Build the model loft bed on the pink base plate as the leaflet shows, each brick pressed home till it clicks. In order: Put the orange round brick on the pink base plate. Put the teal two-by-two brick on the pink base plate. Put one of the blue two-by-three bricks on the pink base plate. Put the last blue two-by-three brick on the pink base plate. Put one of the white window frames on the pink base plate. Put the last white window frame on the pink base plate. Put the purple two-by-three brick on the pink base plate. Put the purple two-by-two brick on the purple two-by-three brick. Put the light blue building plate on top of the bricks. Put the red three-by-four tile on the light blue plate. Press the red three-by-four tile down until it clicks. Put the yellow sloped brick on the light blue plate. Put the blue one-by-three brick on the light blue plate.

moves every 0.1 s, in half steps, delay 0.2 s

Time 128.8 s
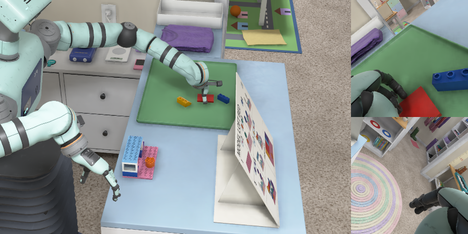C537 R459740498500600500588500453081t513490603i518589604m503590605e371703474 L535807695518598499494500400031t513491592i513431593m505463562e459740696

Lm500500501
hold
Lt500499499i500503499
Lt501496500i501505500
hold
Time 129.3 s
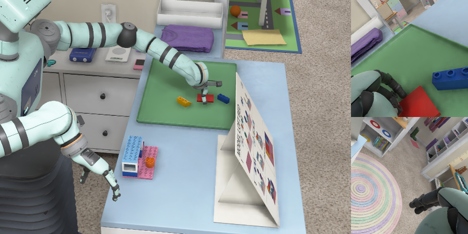C537 R459740498500600500588500453081t513490603i518589604m503590605e371703474 L535807695518598499494500400031t512490591i513430592m505463562e459740696

Lt500497500i500502500
Lt500494499i500506498m500500498
Lt500489498i501511496m500500497
Lt501487498i502513496
Li502513497m500500497
